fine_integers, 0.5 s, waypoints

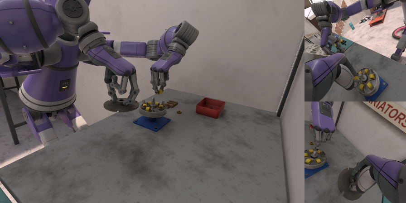R 562 -135 160, 0 0 -100, 94 34 0, 20, tips 15 29 125, 25 64 126, 6 64 125, -10 44 55. L 555 72 135, -1 0 -100, 23 97 0, 2, tips 15 -35 124, 16 -59 126, 6 -45 63, -10 -43 56. Base. Camera 863 -443 327, -51 78 -37, 83 56 4
56191,-13473,15955,-18080,-25650,-1,1990,1548,2875,12462,2496,6362,12567,632,6367,12511,-1022,4362,5546,55487,7153,13484,-3567,-31144,56,192,1549,-3470,12421,1614,-5854,12551,641,-4471,6267,-989,-4277,5579,0,0,0

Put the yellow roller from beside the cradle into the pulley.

56158,-13464,16020,-18075,-25645,-13,491,1795,4956,11838,2189,5258,12178,595,5430,12142,-1021,4370,5549,56480,4079,13222,-8045,-30408,10,0,1704,-4651,12035,1765,-4739,12159,638,-4481,6265,-987,-4282,5567,3,-5,1
